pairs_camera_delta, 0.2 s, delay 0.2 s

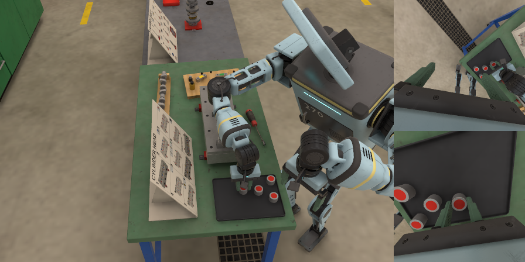R 190 229 1425, 4 69 72, -100 8 -2, 34. L 306 185 1039, 4 69 72, -63 -55 55, 110. Base. Camera 1229, -4 -69 -72

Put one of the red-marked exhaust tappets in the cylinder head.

R: position x=+0 y=-9 z=-10 grip=-34 | base forward=+0 left=+0 turn_left=+0.0
